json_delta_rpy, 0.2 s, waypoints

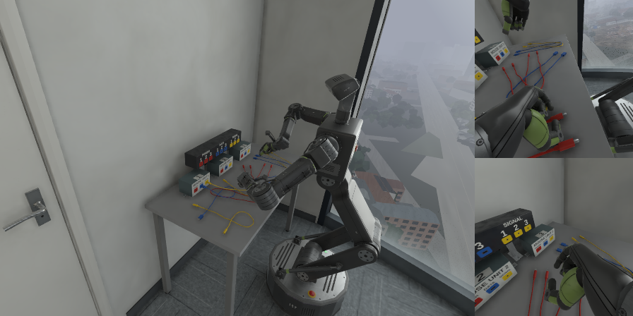R 479 -109 899, 60 22 -77, 34 -94 0, 12, tips 17 28 107, 18 66 108, 6 44 74, -10 40 66, -22 39 60. L 323 146 763, -38 -12 -92, -30 95 0, 10, tips 17 -29 106, 18 -65 107, 6 -43 74, -10 -40 66, -21 -39 59. Base. Camera -103 1232 1609, 43 -78 -46, -86 -51 5

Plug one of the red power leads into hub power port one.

{"right": {"position": {"x": -0.3, "y": -0.3, "z": 0.0}, "rotation": {"roll": -0.1, "pitch": 0.1, "yaw": -0.1}, "thumb": {"thumb_x": 0.3, "thumb_y": 0.8, "thumb_z": 0.0}, "index": {"index_x": 0.0, "index_y": 0.0, "index_z": -0.1}, "middle": {"middle_x": 0.0, "middle_y": 0.0, "middle_z": 0.1}, "ring": {"ring_x": -0.1, "ring_y": 0.8, "ring_z": -0.7}, "little": {"little_x": 0.1, "little_y": -0.4, "little_z": -0.9}}, "left": {"position": {"x": -2.2, "y": -2.7, "z": -17.0}, "rotation": {"roll": 0.0, "pitch": 0.1, "yaw": -0.5}, "grip": 0.09, "thumb": {"thumb_x": 0.0, "thumb_y": -0.3, "thumb_z": 0.6}, "index": {"index_x": 0.1, "index_y": 0.3, "index_z": 0.9}, "middle": {"middle_x": 0.0, "middle_y": -0.4, "middle_z": -0.2}, "ring": {"ring_x": 0.0, "ring_y": 0.3, "ring_z": 0.9}, "little": {"little_x": -0.5, "little_y": 0.0, "little_z": 0.9}}, "base": {"forward": 0.0, "left": 0.4, "turn_left": 0.0}}
